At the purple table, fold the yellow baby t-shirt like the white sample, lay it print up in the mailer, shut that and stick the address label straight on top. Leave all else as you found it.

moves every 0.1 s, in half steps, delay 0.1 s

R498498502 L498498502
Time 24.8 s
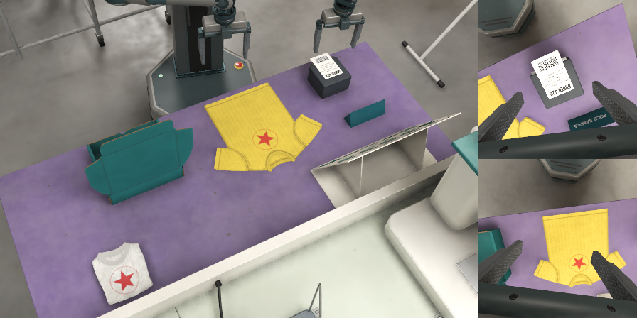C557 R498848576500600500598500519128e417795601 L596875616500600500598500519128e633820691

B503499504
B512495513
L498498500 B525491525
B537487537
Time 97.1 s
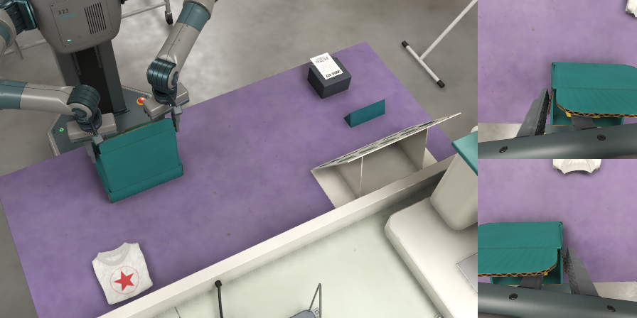C557 R407864487500600500404500471032e326806511 L457864512500600500420500441032e481787594

R500498506500504500493 L498498504500496500493
R500498508500506500486 L494498506500494500486
R500498512500512500500 L490498506500488500500
R502498512500518500493 L488498506500482500493
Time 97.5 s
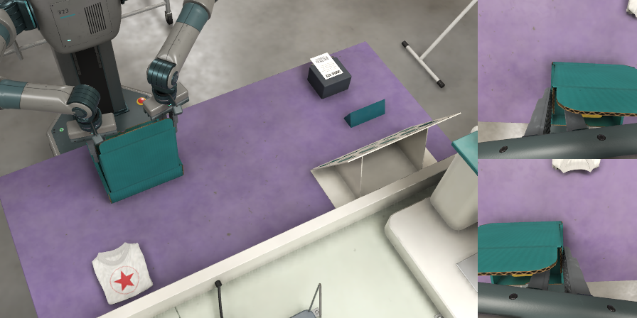C557 R407864488500600500404500473019e326806511 L456864513500600500421500439018e481787594

R506498514500524500500 L486498502500476500500
R508498514500528500496 L486498500500472500496
R510498512500530500500 L486498498500468500500
R512498508500532500500 L488496496500468500500
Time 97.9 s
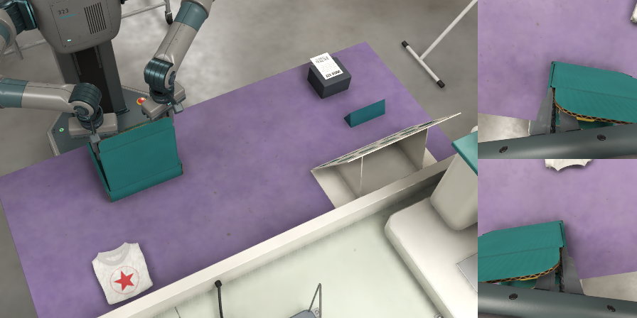C557 R408864489500600500401500487007e326805511 L455864513500600500430500429007e480786594

R514498506500532500500 L488496492500468500500
R514498504498534500500 L490496490498468500500
R514498504498532500500 L490498490498468500500
R516498504498532498500 L490496490498468500500
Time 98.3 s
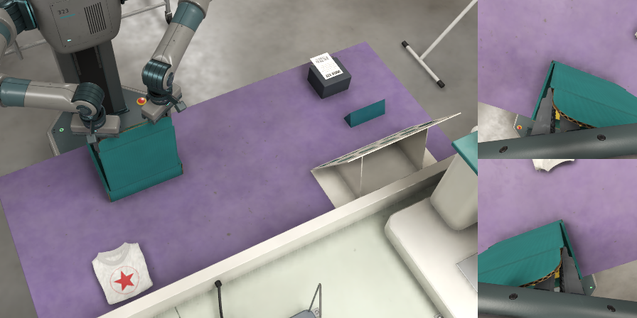C557 R410864490500600500400500506008e328804512 L453864511500600500445500416007e478785593

R516496502500532498500 L490498490500468500500
R514498500500532500500 L492498490500466500500
R512498498500532500500 L494498490500466500500
R512500500500532500500 L496498490500468500500e478498487
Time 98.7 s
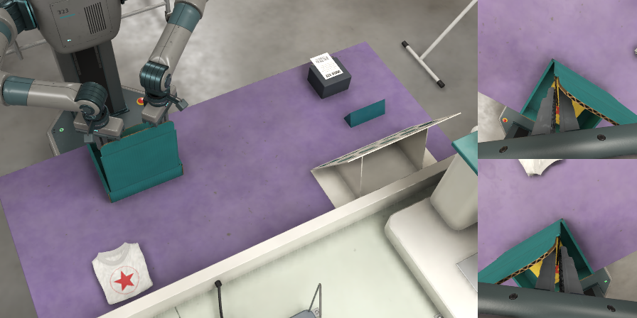C557 R412863489500600500403500524007e330803512 L452864510500600500462500407006e475784591

R510498500500530500500 L496498492500472500500
R508498500500526500497 L496498492500476500500
R506498500500518498500 L496498494498482500500
R506498502500512498500 L498498498498488500500
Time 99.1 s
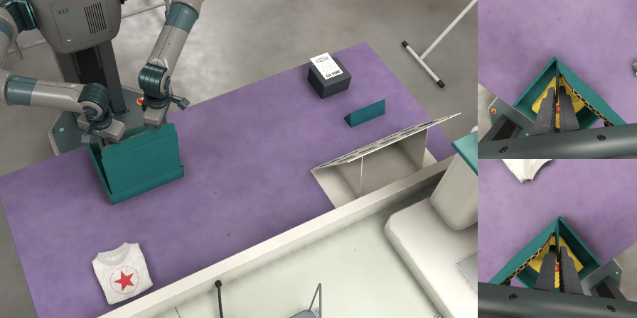C557 R414864489499600500409499540003e332803513 L451864508500600501478501403008e472783590

R502498502500508498505 L500498502498492500500
R500498502500504500500
R500498502
hold
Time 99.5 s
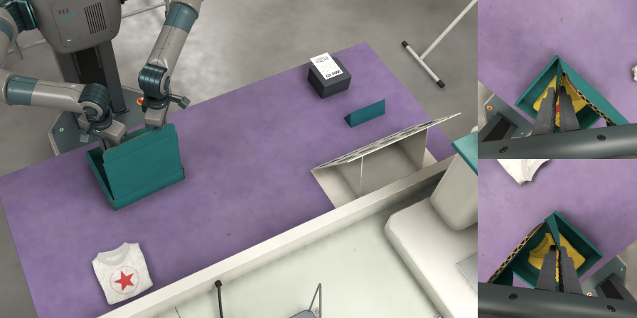C557 R414864489500600500410500544006e332803513 L451864508500600500482500402007e472783590

hold
hold
hold
hold
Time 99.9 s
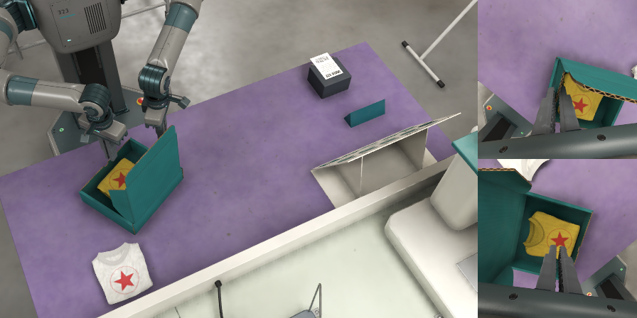C557 R414864489500600500410500544006e333803513 L451864507500600500482500402007e472783590

hold
hold
R498492504500500500504 L500496502500510500500
R496486504500502498505 L502496504500520500500
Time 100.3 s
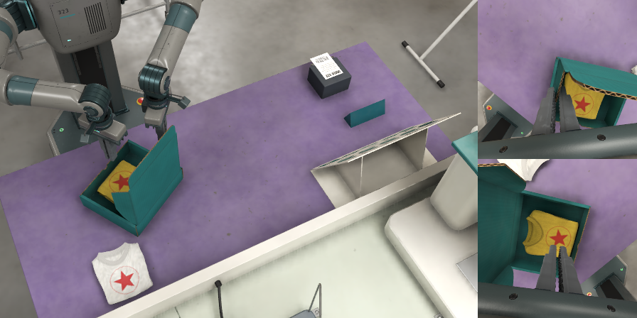C557 R414864489500600500410500544008e333803513 L451864508500600500482500402007e472783590

R492474506500504498500 L504496506500534500500
R490464506500508498500 L506498508500540498500
R488452508500510498500 L508498510500546500500
R486446508502510496505 L510498512500546500503
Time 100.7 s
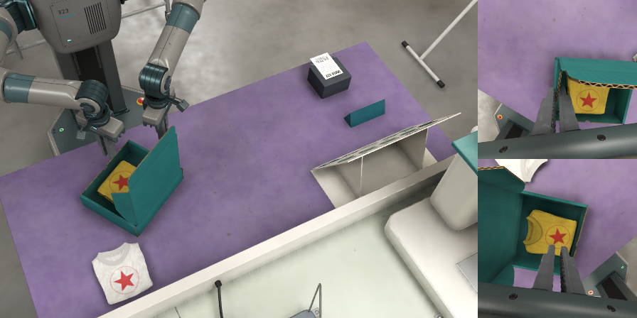C557 R413860489501600500412501547011e331801513 L452863508500600500464500407006e473784590

R486442508502512496500 L514498512500546500500
R486440508504514496500 L512498510498546500505
R486438508502516496500 L514498506498548500500
R488442508504516496504 L514498506500546500500
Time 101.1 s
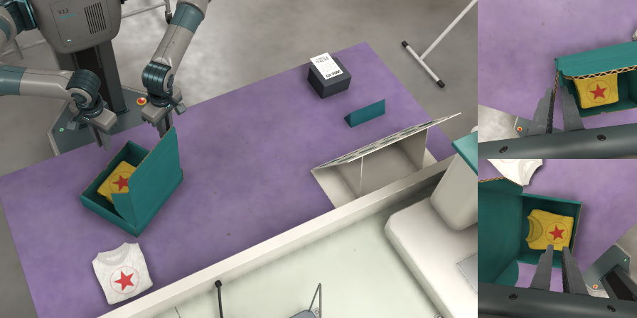C557 R411850490503600501415502553016e329797515 L454863509500600500440500420014e476786591

R490446508502516496500 L512498502500544500500
R492454506504514496500 L512498500500538500500
R496460504504516496500 L510498496500528500500
R502464504506518494503 L510498496500520500494
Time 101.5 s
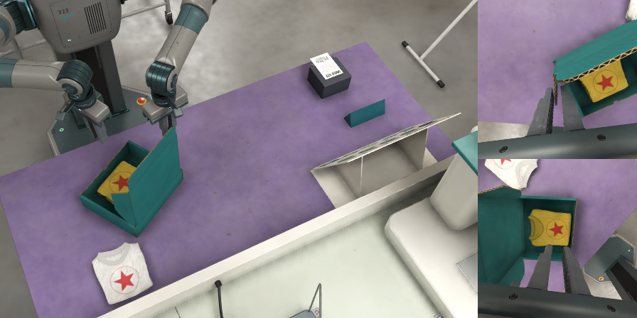C557 R409841491506600503421503561020e327793516 L457863509500600500421500438014e479788592

R508468504506520494500 L508498496500512500500
R512470506508522494500 L504500500500508500494
R516470506508524492500
R518470508508526492503 L500498502
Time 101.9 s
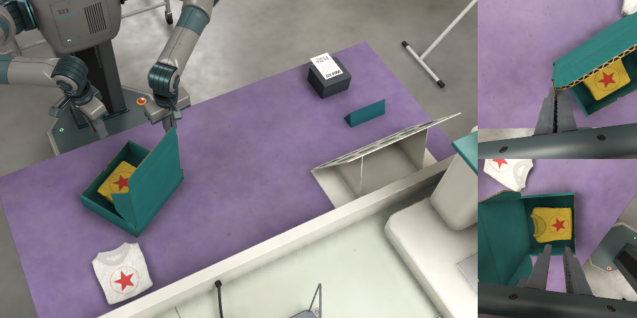C557 R411836491510599506429503570023e327791517 L458863508500600500417500444002e480789591

R520472508510528492500e510490508
R520474508510528492500e512492506
R520476506510526492500e512494506 L500498504500502500500
R518478506508524492503 L502498504500506498500
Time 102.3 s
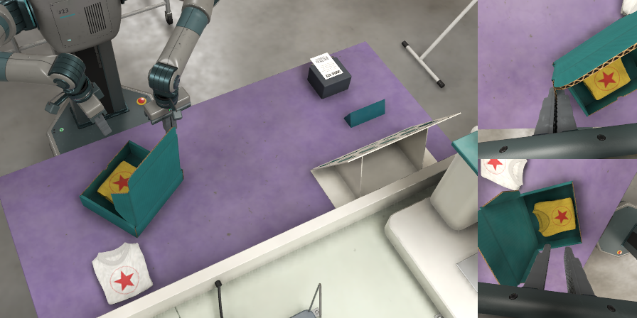C557 R414832492516598509441502581026e328789518 L458863508500600500417500445002e480789591

R518480506508522492500 L502498506500512498500
R516484506506518494500 L504498508500518500500
R512488506506514494500 L504498512502526500500
R508492506504510496500 L506498512502532500500
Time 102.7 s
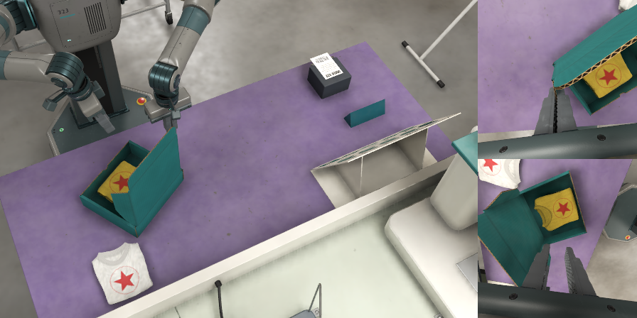C557 R417829493522597511452501588029e328788519 L458863509500600499413500451002e480790592

R504494504 L508498512502536500500
L508498512502538500500
L508500512502538500500
L508500512502538498500e504506502
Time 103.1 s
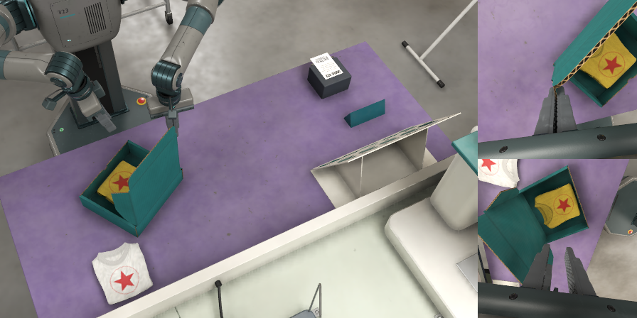C557 R418828493523597512455500589029e328788519 L460863510500600499405500470002e483791593

L508500512502538498500
L508498512502538498500
L510498510502538500500
L510498510502536500500
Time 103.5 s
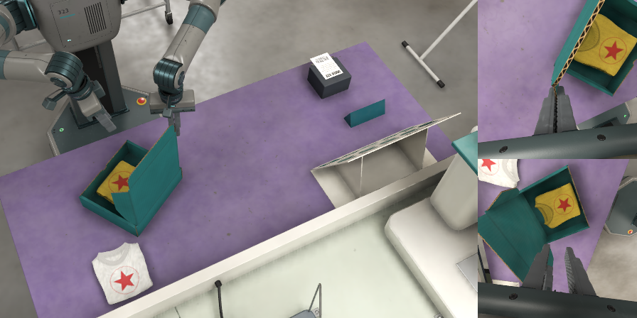C557 R418828493523597512455500589029e328788519 L461863512500600499400500492002e485791594

L510498508502536500500
L508498508502538498500
L508498508502538498500
L508500508502536498500
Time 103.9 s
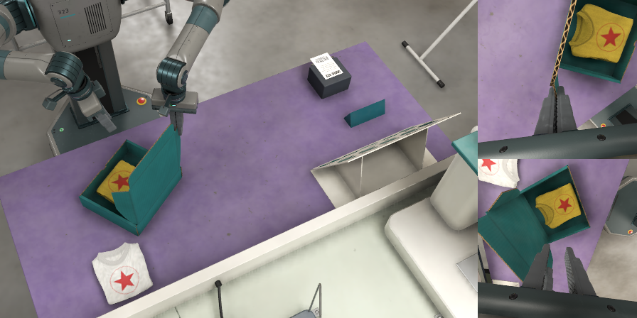C557 R418828493523597512455500589029e328788519 L463863513500600499401500514002e487793595

L508500506502532500500
L506498506502528500500
L504498504502520500500
L502498504502514498500
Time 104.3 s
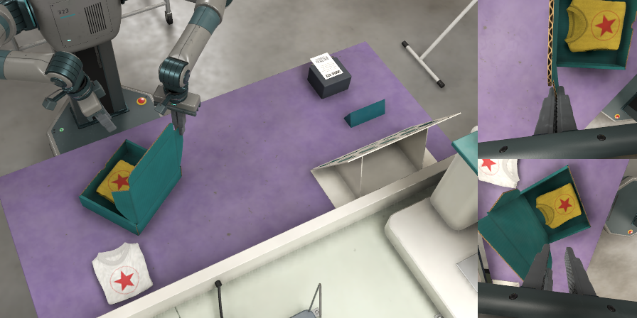C557 R418828493523597512455500589029e328788519 L465863513500600499405500532002e489794596

hold
hold
hold
R494504502500498502500
R490512500498494502500
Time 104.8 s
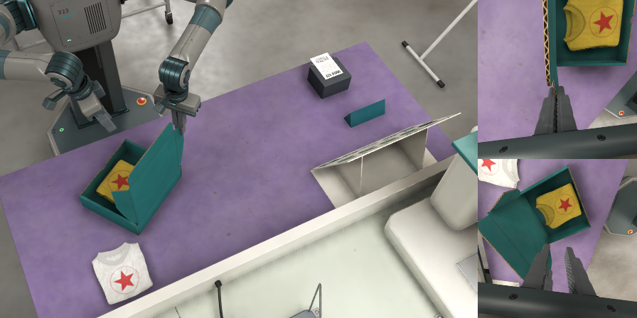C557 R418828493523597512455500589029e328788519 L465863513500600499407500536002e489795596

R482524498496490504500
R474536495494486504500
R464550491494480506500
R458560489492476506500
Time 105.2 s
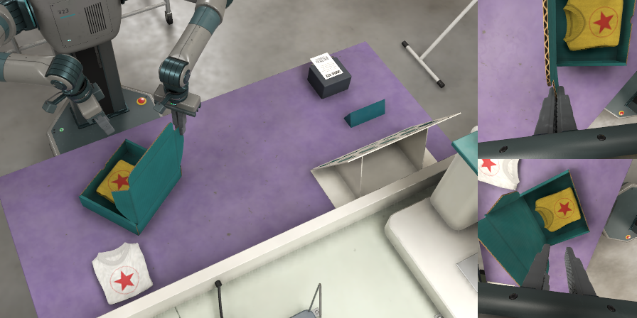C557 R416831492521597511451501587029e327789518 L465863513500600499407500536002e489795596

R452572489492472508500
R448580487490470510500
R444588487490468510500
R442590485490468510500
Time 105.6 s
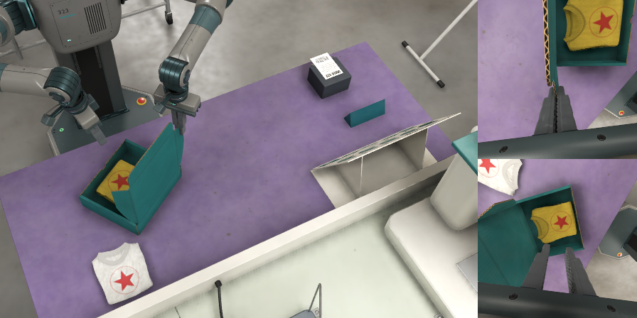C557 R408843490515598509438502578029e321795515 L465863513500600499407500536002e489795596

R442594485490468510500
R444596485490468510500
R448598487490468510500
R452596489490472510497
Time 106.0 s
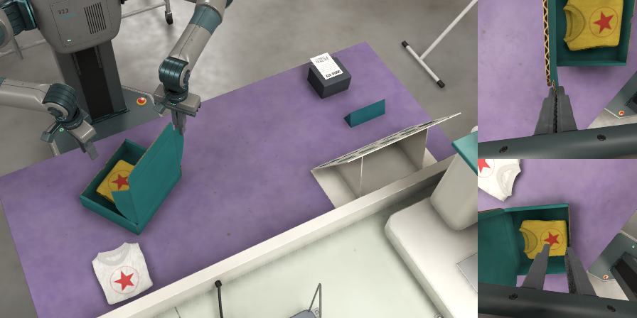C557 R399859487508600506424502565029e314802512 L465863513500600499407500536002e489795596

R458592491492476508497
R464586493492480506500
R474580495496484504500
R482574496496488504500
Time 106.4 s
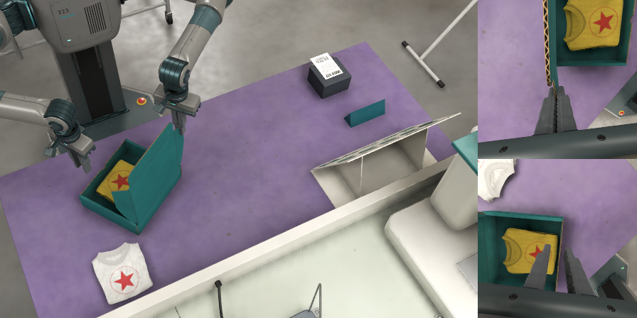C557 R391876485502600501415501552026e308809509 L465863513500600499407500536002e489795596

R490568498e502530492
R496564500
R498564502
R500566502500500500497
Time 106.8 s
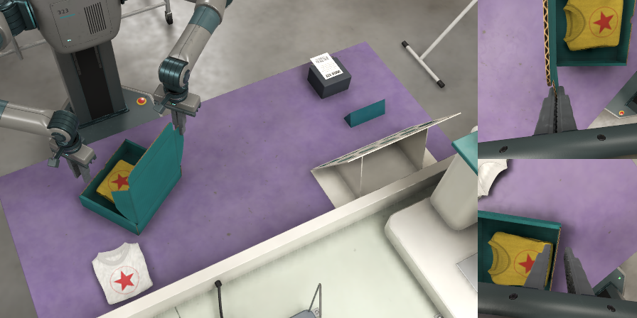C557 R389888484500600500412500548026e307814508 L465863513500600499407500536002e489795596

R500564502
R500560502
R500554502
R500548502
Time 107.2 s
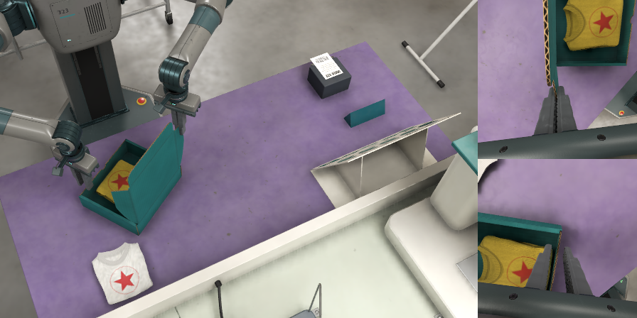C557 R389900484500600500412500548023e307820507 L465863513500600499407500536002e489795596

R500536502
R500524502
R500510502
hold
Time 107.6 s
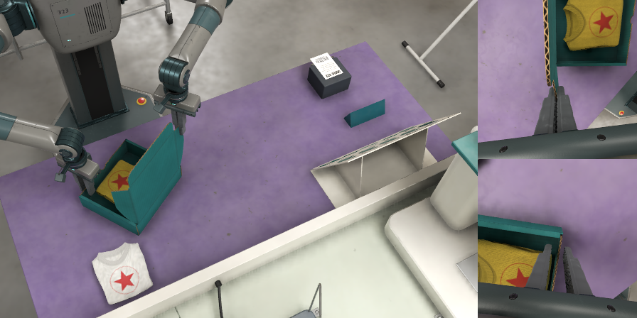C557 R389907484500600500412500548023e308824506 L465863513500600499407500536002e489795596

hold
R500498502500500500489
hold
hold
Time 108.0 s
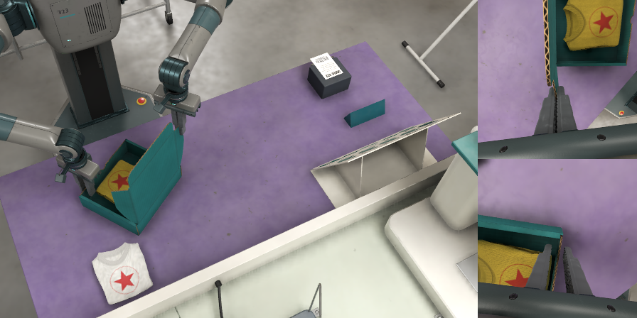C557 R389907484500600500412500548012e308824506 L465863513500600499407500536002e489795596

hold
R498498502500500500488
hold
hold
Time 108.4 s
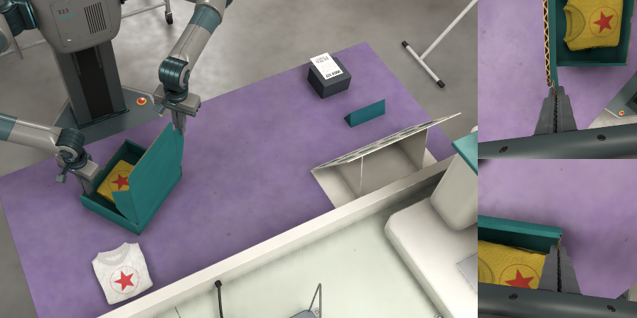C557 R389907484500600500412500548003e308824506 L465863513500600499407501536002e489795596

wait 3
R498498508500502500500
R496498514500504500500
R495498526500508500500
R493498538500514500500
R491498552500518500500
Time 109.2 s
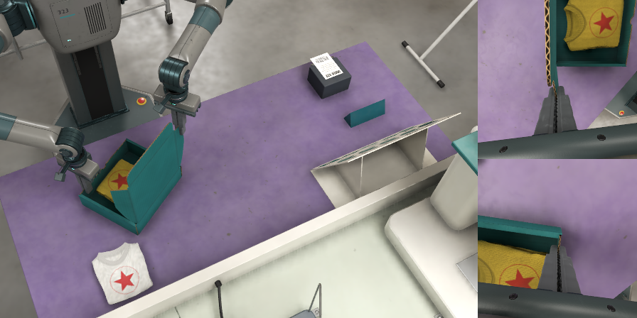C557 R388907486500600500413500550003e307824506 L465863513500600499407501536002e489795596

R490498562500522500500
R490498568500524500500e490490502
R492498570500524500500e492490502
R496498570500524500500e498488502
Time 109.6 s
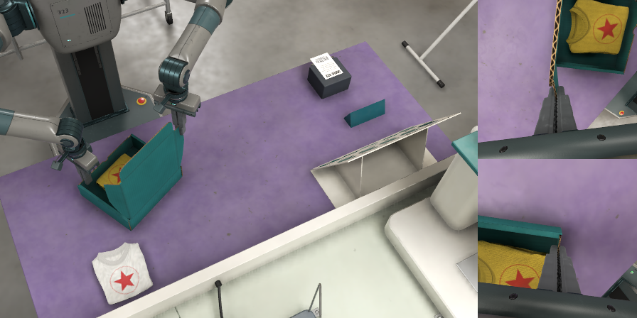C557 R387907495500600500421500561003e304823507 L465863513500600499407501536002e489795596

R498498570500524500500e502490502
R500498570500524500500
R504498570500524500500
R506498570500524500500
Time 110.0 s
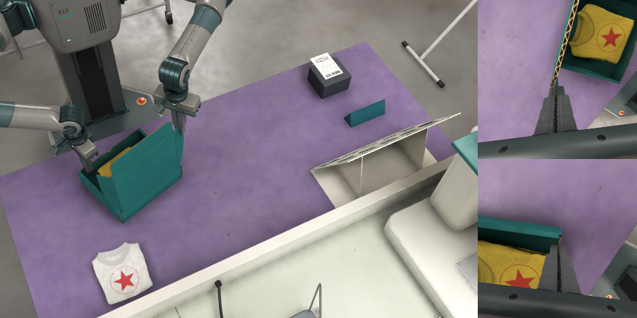C557 R386907507500600499431501572003e303820507 L465863513500600499407500536002e489795596

R510500570500524500500
R512500570500524500500
R514500568502524500500
R514500562502522500500e534488501
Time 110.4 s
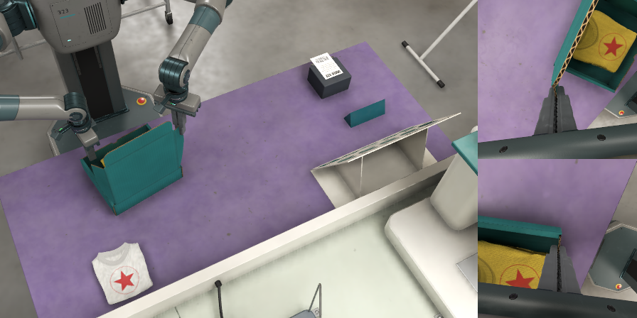C557 R388907518500600499443501582003e306819507 L465863513500600499407500536002e489795596

R515500556502518500500e544456509
R515500548e559400527
R509500530500508500500e569358546
R502500514e557378545
